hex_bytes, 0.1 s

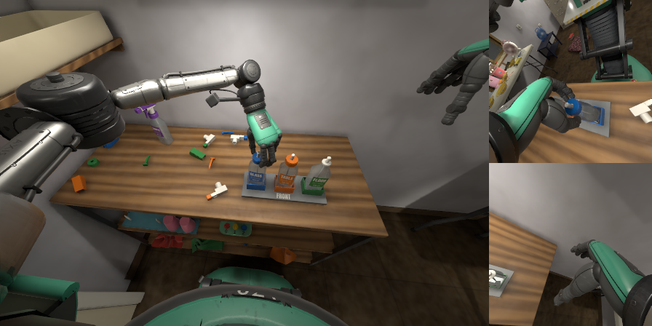R 396 190 310, 0 100 0, 28 0 96, 96, tips 15 -12 123, 21 106 124, 4 106 125, -13 107 122, -28 104 102. L 38 376 323, -1 100 0, -50 -1 86, 40, tips 15 -19 124, 24 -74 125, 6 -75 126, -10 -41 64, -22 -40 58. Base. Camera 545, -1 78 62, 100 1 0

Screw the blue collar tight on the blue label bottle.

8008008008008008000008008008008008008008008008008008008008008008008008008008017FC78EAE48007E680080081A80080081A80080080A80D800800800800800800
